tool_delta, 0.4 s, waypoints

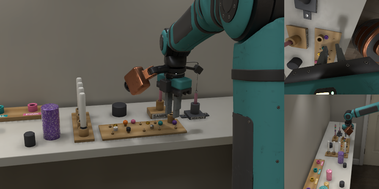R 104 432 1022, 0 100 0, 60 0 -80, 25. Camera 1256, 1 34 94, 100 -2 0

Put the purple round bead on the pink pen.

R513493493500500437500
